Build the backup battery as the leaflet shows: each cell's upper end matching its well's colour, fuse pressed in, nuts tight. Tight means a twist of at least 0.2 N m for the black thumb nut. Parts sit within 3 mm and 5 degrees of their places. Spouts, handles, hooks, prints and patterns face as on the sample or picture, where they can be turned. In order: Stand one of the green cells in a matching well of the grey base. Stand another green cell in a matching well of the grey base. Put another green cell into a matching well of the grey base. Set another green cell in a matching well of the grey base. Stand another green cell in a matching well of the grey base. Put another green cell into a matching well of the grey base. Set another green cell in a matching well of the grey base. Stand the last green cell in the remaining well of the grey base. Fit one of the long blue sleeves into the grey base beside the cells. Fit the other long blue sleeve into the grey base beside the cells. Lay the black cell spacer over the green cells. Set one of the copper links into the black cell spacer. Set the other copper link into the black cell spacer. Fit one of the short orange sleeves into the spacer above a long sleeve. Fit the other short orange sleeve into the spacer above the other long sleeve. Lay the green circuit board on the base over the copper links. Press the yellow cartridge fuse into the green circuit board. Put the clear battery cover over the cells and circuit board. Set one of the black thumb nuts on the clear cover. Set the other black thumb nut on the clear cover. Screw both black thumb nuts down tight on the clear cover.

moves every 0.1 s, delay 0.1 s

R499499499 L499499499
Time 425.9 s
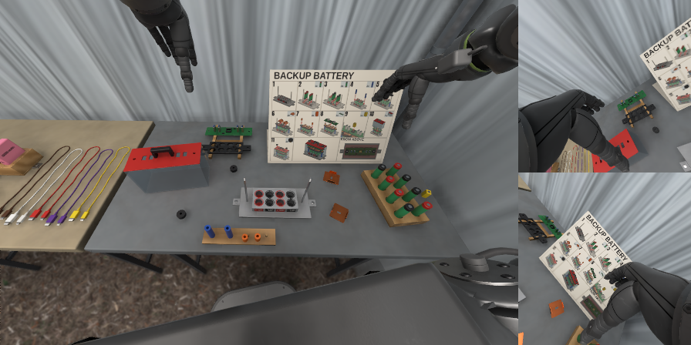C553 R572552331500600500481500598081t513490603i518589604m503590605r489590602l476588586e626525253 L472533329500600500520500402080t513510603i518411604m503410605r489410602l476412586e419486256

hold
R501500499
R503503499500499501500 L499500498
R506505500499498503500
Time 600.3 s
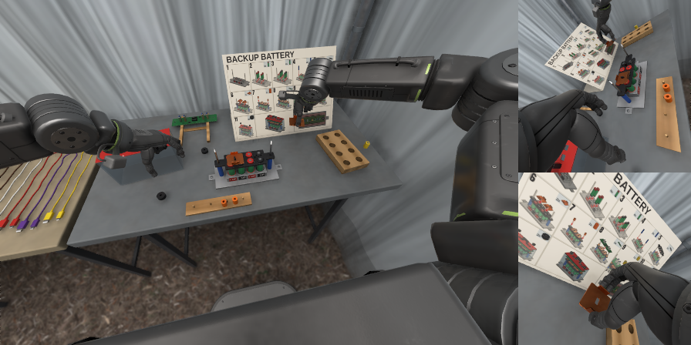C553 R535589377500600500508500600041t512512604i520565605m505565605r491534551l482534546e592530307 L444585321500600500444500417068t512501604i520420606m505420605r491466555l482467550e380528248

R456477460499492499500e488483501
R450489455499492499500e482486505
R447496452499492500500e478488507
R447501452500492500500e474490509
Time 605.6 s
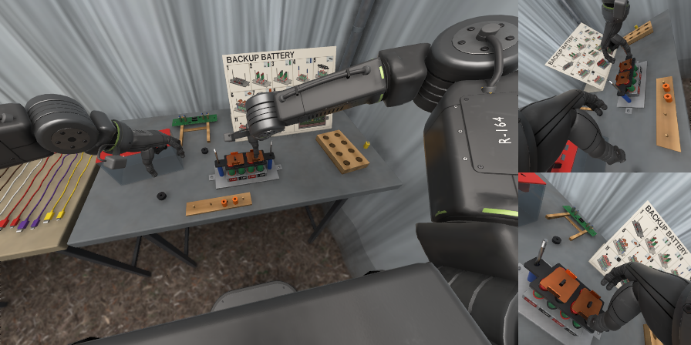C553 R499593345503600501481500598052t512507604i520572605m505572605r491534556l482533550e574525313 L444585321500600500444500417068t512501604i520420606m505420605r491466555l482467550e381528248

Rl501500500
hold
hold
hold
R497498493t500507500i500495500m500494500
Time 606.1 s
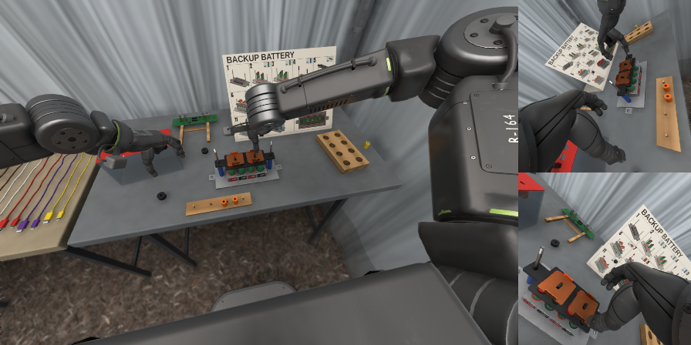C553 R499590345503600501481500598052t512507604i520572605m505572605r491534556l482533550e575523312 L444585321500600500444500417068t512501604i520420606m505420605r491466555l482467550e381528248

R494496485t500512500i500489500m500489500
R488495471t500512500i500488500m500488500e486485498
R483495460500500501500t501503500i500499500m500499500e478476496
R480501452t501505499i500499499m500498499r500500498l500500498e468471494
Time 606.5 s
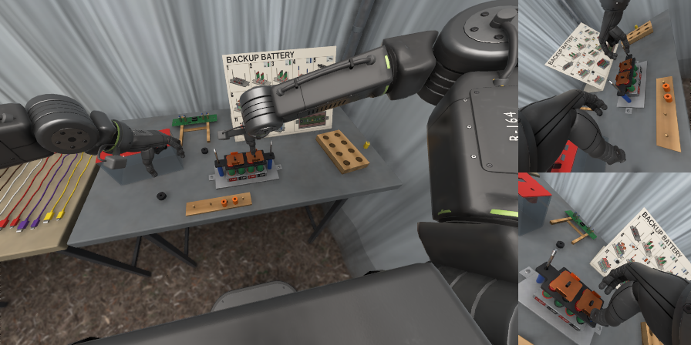C553 R496589339503600501481499598031t512518604i520561606m505561605r491534556l482533550e573522312 L444585321500600500444500417068t512501604i520420606m505420605r491466555l482467550e381528248

R479510449t500502500i500497500m500498500r501500500l500499500e462478497
R480524452499500501500t500501500i500496500m500497500r500501500l500500501e457485499
R483535457t500502500i500496500m500497500r500501499l500500499e455498503
R485541462499500502500t500499500i500499500m500499500r500500501l500501500e457511507
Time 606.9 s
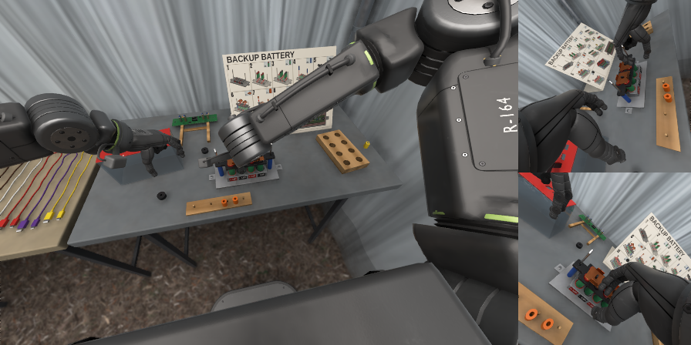C553 R489593324501600501481499598027t513520604i520559605m505559605r492534555l482533550e561513311 L444585321500600500444500417068t512501604i520420606m505420605r491466555l482467550e381528248

R488541467t500504499i500498499m500498499r500500499l500500499e462521509
R492534476t500500501i500501500m501500500r500500501l500500501e471522508
R495526485i500501500
R498516493
